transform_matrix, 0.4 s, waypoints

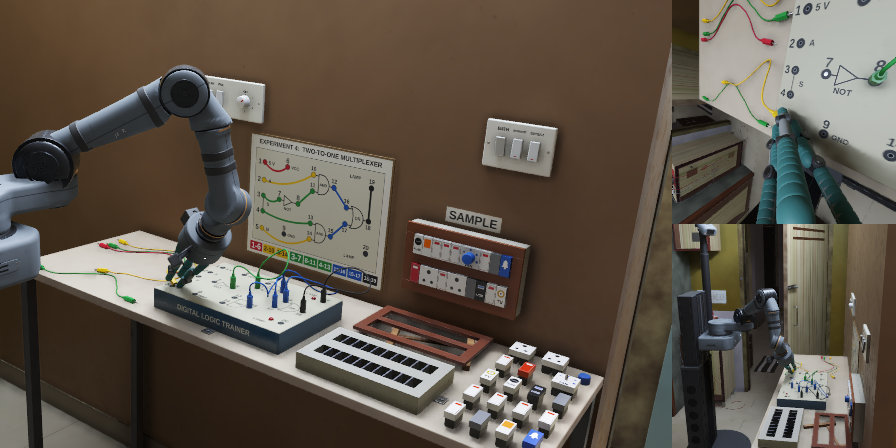R 501 -91 75, 22 63 -75, 76 -59 -27, 21. Base. Camera -688 -1132 682, 84 46 -28, 49 -87 7
matrix: 0.608 0.762 0.224 0.501 0.510 -0.591 0.625 -0.091 0.608 -0.266 -0.748 0.075; gripper: 0.021
base: 0.000 0.000 0.000

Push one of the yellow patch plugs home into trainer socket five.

matrix: 0.677 0.721 0.148 0.502 0.621 -0.668 0.410 -0.085 0.395 -0.186 -0.900 0.081
